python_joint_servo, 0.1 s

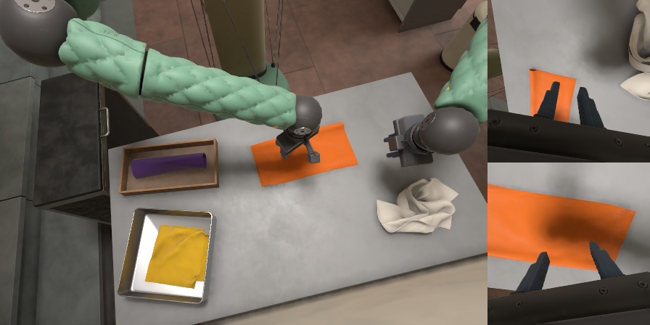R joints 100 19 -121 99 97 -61 53, 732 34 85, -4 1 -100, 39 -92 -2, 65. L joints 96 41 -110 88 -74 85 -52, 819 263 153, -28 0 -96, 96 -10 -28, 30. Torso joints 719. Base. Camera 1028 -109 830, -36 -2 -93, 21 97 -10
right.servo_j([1.740, 0.329, -2.112, 1.730, 1.701, -1.070, 0.918])
right.gripper.move(0.065)
left.servo_j([1.674, 0.721, -1.927, 1.533, -1.294, 1.486, -0.916])
left.gripper.move(0.030)
torso.move(0.719)
base.move(0.000, 0.000, 0.000)

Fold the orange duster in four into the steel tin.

right.servo_j([1.743, 0.296, -2.132, 1.726, 1.677, -1.043, 1.102])
right.gripper.move(0.069)
